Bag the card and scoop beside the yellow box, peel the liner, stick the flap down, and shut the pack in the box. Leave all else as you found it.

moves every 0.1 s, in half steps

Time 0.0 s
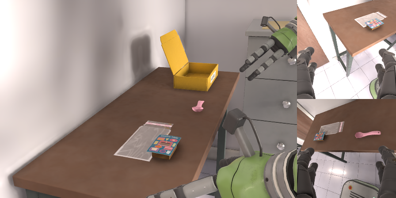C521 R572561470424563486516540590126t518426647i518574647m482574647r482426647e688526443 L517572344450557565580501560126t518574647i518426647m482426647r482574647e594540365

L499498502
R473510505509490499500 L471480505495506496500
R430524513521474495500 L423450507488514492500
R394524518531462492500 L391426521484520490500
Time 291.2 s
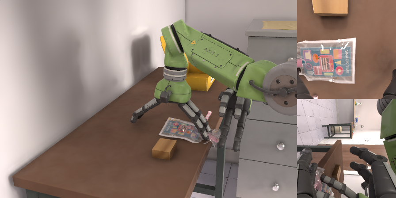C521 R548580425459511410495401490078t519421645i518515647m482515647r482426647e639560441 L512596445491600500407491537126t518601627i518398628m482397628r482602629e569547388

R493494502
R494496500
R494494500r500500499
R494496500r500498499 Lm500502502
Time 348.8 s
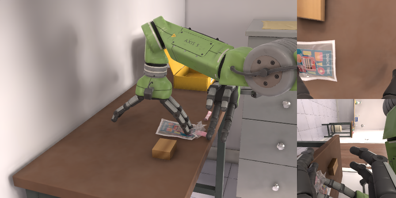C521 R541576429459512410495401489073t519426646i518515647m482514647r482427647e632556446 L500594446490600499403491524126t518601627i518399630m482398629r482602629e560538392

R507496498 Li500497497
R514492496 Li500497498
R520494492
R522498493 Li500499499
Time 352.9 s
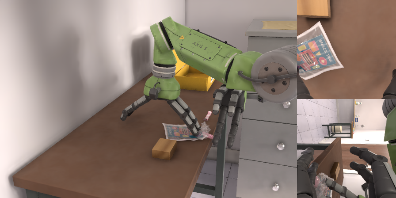C521 R544579426459512410495401489073t519426646i518515647m482514647r482427647e636559443 L506594447490600500407491535126t518601627i518396627m482397628r482602629e564542391

L506500502501506503500i500501501
L506500502501506503500i500502502
L506500502501506503500i500503502
L505500504501506503500
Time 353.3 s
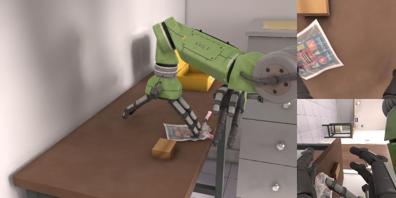C521 R544579426459512410495401489073t519426646i518515647m482514647r482427647e636559443 L506594448490599501408490539126t518601627i518395627m482397628r482602629e565542391

L505502504500506500500
L505502504500506500500i500502502
L505502504501506503500i500502501
L505500504501506503500
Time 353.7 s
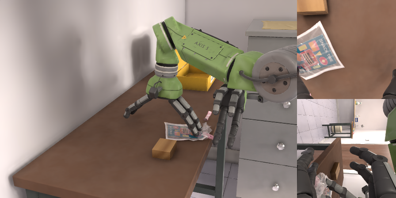C521 R544579426459512410495401489073t519426646i518515647m482514647r482427647e636559443 L507594449490600501410491543126t518601627i518397628m482398628r482602629e565542392

L506500502501508503500
L506502502501508503500
L505502504501506503500
L505502504501506503500
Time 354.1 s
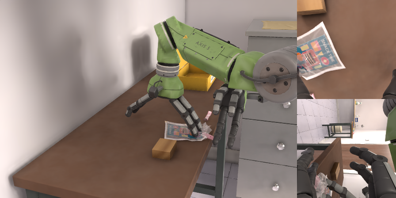C521 R545579426459512410495401489073t519426646i518515647m482514647r482427647e636559443 L508594449490600501412491547126t518601627i518399630m482398628r482602629e565542392

L505502504503506503500i500499499m500500499
L508502503503506503500
L506502502m500499499
L504504501501502503500
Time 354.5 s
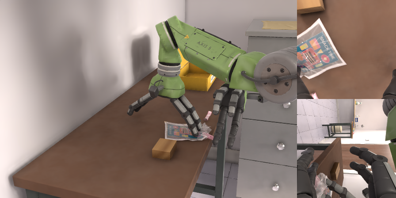C521 R545579426459512410495401489073t519426646i518515647m482514647r482427647e636559443 L509594450490600502414491551126t518601627i518399630m482400630r482602629e566542392

Li500498499m500496497
Li500498499
L501502498i500499499
hold
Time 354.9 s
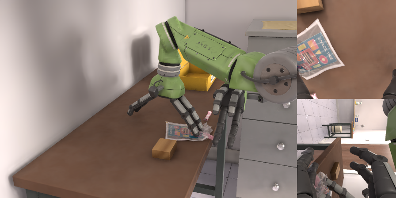C521 R544579426459512410495401489073t519426646i518515647m482514647r482427647e636559443 L509594450490599502414491551126t518601627i518396628m482397628r482602629e566542392

L505500498i500501500
L507500498502502501500
L506502500i500501500
L504502499501504503500
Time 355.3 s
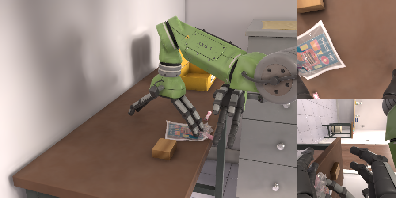C521 R545579426459512410495401489073t519426646i518515647m482514647r482427647e636559443 L509594450491600502415491552126t518601627i518399629m482397628r482602629e566542392

L506502500i500499499
L506502500501504503500
L506502500i500498498m500501500
L506502500501502503500
